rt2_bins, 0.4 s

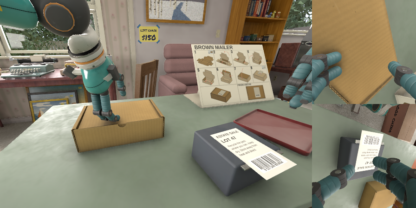R 345 -330 170, -9 56 -82, -34 76 56, 25, tips 0 -22 146, 12 20 146, -12 21 146. L 561 -8 103, 47 -24 -85, 75 -40 53, 67, tips 0 44 146, 12 -40 146, -12 -40 146. Base. Camera 193 -24 251, 89 -24 -39, -26 -97 0

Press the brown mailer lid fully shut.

0 109 122 117 171 146 95 203 128 128 128 128 128 128 128 128 128 130 132 146 128 128 128 105 128 128 128 128 126 128 128 127 128 128 128 128
